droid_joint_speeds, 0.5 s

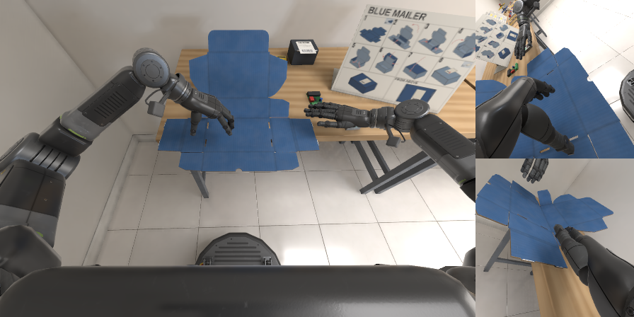R joints 45 63 -47 79 130 -57 -77, 505 -319 877, 18 37 -91, 40 82 41, 28, tips 56 104 74, 27 143 97, 4 151 106, -17 145 98, -40 123 85. L joints 67 38 -56 103 91 -78 -29, 437 80 954, 0 1 -100, -7 100 1, 96, tips 15 10 124, 21 -103 125, 4 -104 125, -13 -104 122, -28 -103 103. Torso joints 279. Base. Head 0 55. Camera 88 -1 1355, 53 0 -85, 0 -100 0

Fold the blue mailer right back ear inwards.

[0.00, 0.01, 0.00, 0.01, 0.00, 0.01, 0.00, 0.70, 0.000, 0.000, 0.000, 0.000, 0.000, 0.000, 0.000, 0.000, 0.000, 0.000, 0.000, 0.000, 0.000, 0.000, 0.000, 0.02, -0.34, -0.09, -0.58, -0.06, 0.03, -0.39, 0.11, 0.000, -0.009, 0.000, 0.000, 0.008, 0.000, 0.000, 0.005, 0.001, 0.000, 0.008, 0.000, -0.001, 0.000, 0.001, 0.000, 0.000, 0.000, 0.000, 0.00, 0.00]
